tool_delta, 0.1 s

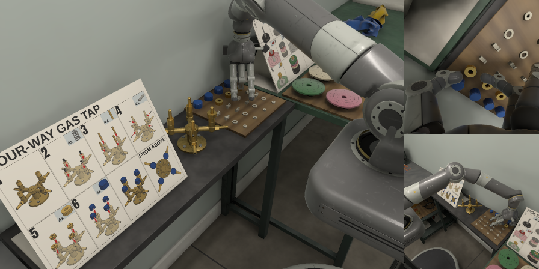R 136 690 1211, 0 100 -3, 3 -3 -100, 36, tips 0 -31 158, 30 125 157, 0 28 160, -30 122 159. Base. Camera 727, 0 61 79, 100 0 0

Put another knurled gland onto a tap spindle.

R500499506500500499501t500500500i500500501m500500500r500504496 B500500500
